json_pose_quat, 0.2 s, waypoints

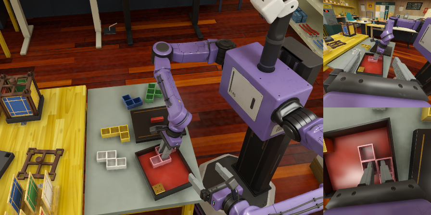R 490 -9 34, 33 -1 -94, -3 -100 0, 22. L 471 262 254, 7 -98 -19, -99 -4 -12, 94. Base. Camera 818 673 1090, -30 -63 -72, -90 43 0
{"right": {"position": [0.490, -0.009, 0.034], "rotation": [0.002, 0.986, -0.012, 0.167], "gripper": 0.022}, "left": {"position": [0.471, 0.262, 0.254], "rotation": [0.405, 0.530, -0.561, 0.490], "gripper": 0.094}, "base": [0.000, 0.000, 0.000]}

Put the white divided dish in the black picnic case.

{"right": {"position": [0.490, -0.009, 0.049], "rotation": [0.005, 0.986, -0.017, 0.166]}, "left": {"position": [0.472, 0.263, 0.253]}}
